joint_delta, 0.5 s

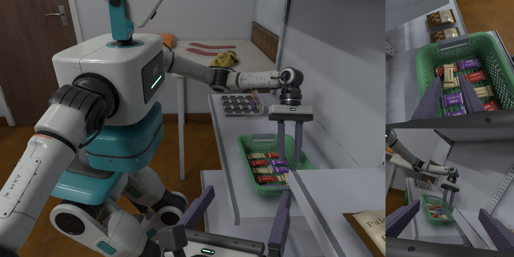R joints -18 65 28 94 -29 81 -95, 399 -338 250, 30 95 -7, 92 -27 27, 128. L joints 62 23 -51 76 -99 84 -44, 560 37 86, 4 -54 -84, -100 -9 1, 38. Torso joints 205. Base. Camera 364 -694 589, -14 86 -50, 99 16 -1

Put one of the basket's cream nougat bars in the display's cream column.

R500500499499500501500500 L526432479409505500422500 B500500500
